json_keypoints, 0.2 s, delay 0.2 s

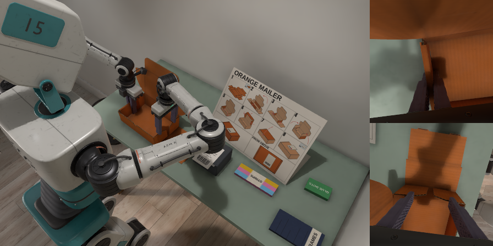R 439 -60 81, 0 11 -99, -100 -1 0, 78. L 440 167 17, -1 1 -100, 0 -100 -1, 9. Base. Camera -126 -687 1062, 48 44 -76, 67 -74 -1
{"right": {"points": [438.3, -73.7, 200.4, 487.6, -60.2, 81.3, 389.9, -60.7, 80.9]}, "left": {"points": [440.9, 165.3, 137.0, 440.0, 152.6, 16.8, 439.9, 181.4, 17.2]}, "base": [0.0, 0.0, 0.000]}

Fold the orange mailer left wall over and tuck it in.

{"right": {"points": [441.3, -74.6, 184.6, 484.0, -61.6, 65.1, 397.3, -62.1, 65.5]}, "left": {"points": [441.2, 164.3, 122.9, 439.5, 158.7, 2.6, 439.5, 178.7, 3.3]}, "base": [0.1, 0.0, 0.000]}
